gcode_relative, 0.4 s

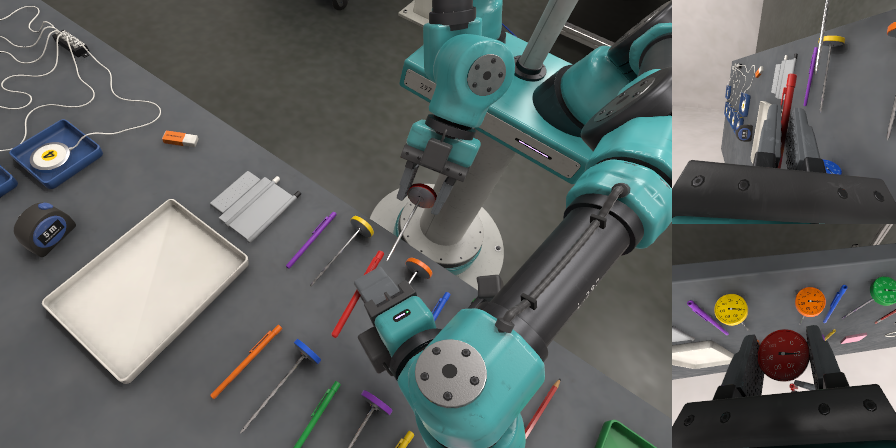R 567 45 108, 53 15 -83, -20 98 5, 44. L 750 84 149, -44 -82 -37, -4 43 -90, 10. Camera 962 156 624, -45 -29 -85, -63 77 7

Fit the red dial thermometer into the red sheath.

T1 G91 G1 X0.3 Y-6.1 Z12.4 A0.0 B0.0 C0.0 S33.9
T2 G91 G1 X0.0 Y0.0 Z0.0 A0.0 B0.0 C0.0 S0.0
